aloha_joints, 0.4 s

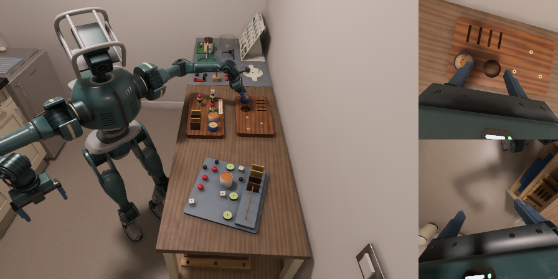R joints 146 87 -124 115 102 -109 29, 333 -417 233, 0 0 -100, 0 100 0, 110. L joints 123 123 -107 99 -116 74 20, 262 704 118, 37 35 -86, 68 -73 0, 72. Torso joints 397. Base. Camera 1053 -351 1011, -52 50 -70, 69 72 0
[2.143, 2.155, -1.871, 1.734, -2.028, 1.299, 0.347, 0.66, 2.546, 1.524, -2.166, 2.014, 1.776, -1.894, 0.510, 1.00, 0.397, 0.000, 0.000, 0.000]

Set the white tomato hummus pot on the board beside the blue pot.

[2.148, 2.059, -1.949, 1.964, -2.085, 1.381, 0.655, 0.73, 2.545, 1.525, -2.167, 2.014, 1.775, -1.893, 0.509, 1.00, 0.398, 0.000, 0.000, 0.000]
